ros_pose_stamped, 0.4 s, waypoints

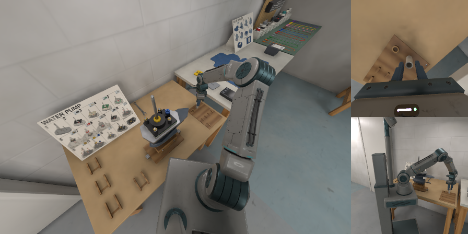R 631 82 57, 0 0 -100, 99 11 0, 31. Base. Head 9 55. Camera -5 161 740, 57 9 -82, 15 -99 0
pose: {position: {x: 0.6313, y: 0.0817, z: 0.0569}, orientation: {x: -0.667, y: -0.745, z: -0.002, w: 0.001}}
gripper: {position: 0.0307}
base: {forward: 0.0000, left: 0.0000, turn_left: 0.000}
head: {pan: 0.153, tilt: 0.958}

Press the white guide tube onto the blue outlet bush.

pose: {position: {x: 0.6312, y: 0.0820, z: 0.0339}, orientation: {x: -0.667, y: -0.745, z: -0.001, w: 0.001}}
